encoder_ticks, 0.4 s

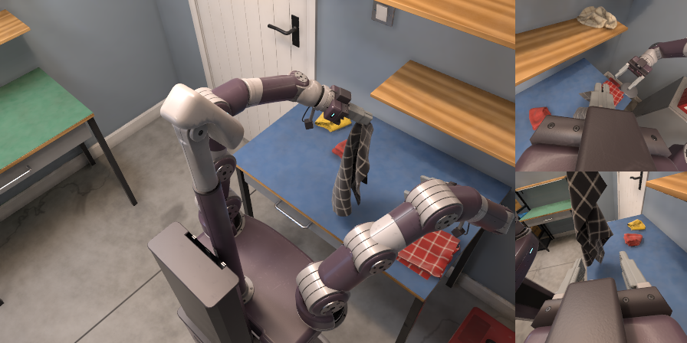R joints 27 44 0 92 -119 -92 40, 484 -184 1068, 6 95 -31, 100 -6 0, 66. L joints -7 6 -12 120 71 40 -92, 475 4 1234, 55 -68 -50, -78 -63 0, 2. Torso joints 678. Base. Camera -302 -460 2066, 41 51 -76, 71 -70 -9
2351,2544,2046,3095,694,1000,2505,66,1973,2112,1908,3413,2856,2504,1004,2,678,0,0,2048

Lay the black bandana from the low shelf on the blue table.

2341,2568,2028,3045,662,942,2522,74,1989,2146,1904,3364,2810,2592,1005,0,678,0,0,2048
